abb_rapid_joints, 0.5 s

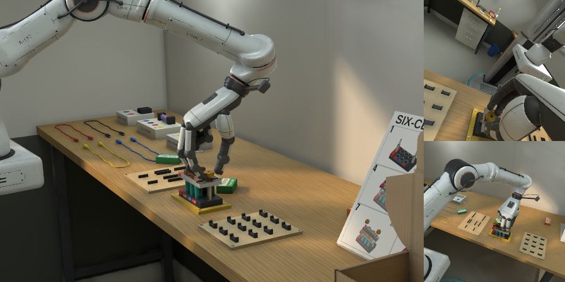R joints 33 51 65 -49 123 127, 512 -342 102, 2 0 -100, -93 36 -2, 24, tips 20 44 176, 34 91 178, 8 88 177, -14 61 79, -31 59 72. Torso joints 510. Camera -331 -1728 567, 51 83 -24, 85 -53 -3
MoveAbsJ [32.6,50.9,65.3,-49.2,123.0,126.6], vmax, fine, tool0;
g_MoveTo 24.2;
Set_thumb [20.1,43.8,176.2];
Set_index [34.3,90.9,178.4];
Set_middle [8.1,87.7,176.7];
Set_ring [-14.1,61.1,79.4];
Set_little [-31.2,59.4,72.1];
Set_torso [510.0];

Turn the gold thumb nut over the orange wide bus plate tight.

MoveAbsJ [24.2,36.8,90.1,-59.1,90.5,108.1], vmax, fine, tool0;
g_MoveTo 26.3;
Set_thumb [20.3,43.5,176.2];
Set_index [33.3,90.1,178.4];
Set_middle [9.1,90.1,177.8];
Set_ring [-14.0,55.1,89.1];
Set_little [-30.3,55.6,82.3];
